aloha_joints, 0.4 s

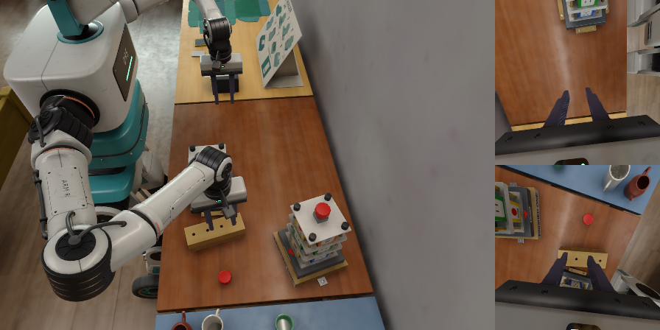R joints 111 70 -124 126 -92 75 -45, 351 -304 144, 0 1 -100, -99 -15 0, 49. L joints 92 43 -94 119 -90 87 -14, 380 150 179, 0 0 -100, -100 0 0, 41. Torso joints 385. Base. Camera 391 -721 931, 5 61 -79, 100 -9 -1
[1.602, 0.744, -1.648, 2.083, -1.577, 1.512, -0.238, 0.32, 1.945, 1.230, -2.167, 2.203, -1.608, 1.300, -0.779, 0.39, 0.385, 0.000, 0.000, 0.000]

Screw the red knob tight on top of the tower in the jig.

[1.600, 0.743, -1.650, 2.083, -1.580, 1.511, -0.237, 0.32, 1.801, 1.407, -2.180, 2.071, -1.723, 1.219, -1.301, 0.39, 0.386, 0.000, 0.000, 0.000]
